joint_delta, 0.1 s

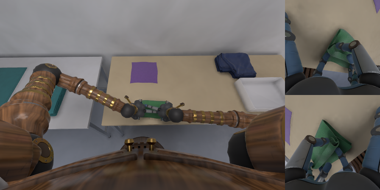R joints 74 59 -145 134 4 -76 -77, 408 -176 848, 43 5 -90, -87 30 -39, 35, tips 0 -28 179, 145 0 158, 0 27 179, -146 0 158. L joints 31 70 -138 127 14 -66 -69, 424 -1 845, 35 -26 -90, 90 -16 40, 36, tips 0 28 179, 146 0 157, 0 -27 179, -144 0 159. Torso joints 479. Base. Camera 100 -3 1704, 47 -1 -88, -3 -100 0

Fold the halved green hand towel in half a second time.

R499511511511532502494507t500497500i501500499m500504500r500500500 L494513510508534505492506t500503500i499500500m500497500r498500499 B500500500
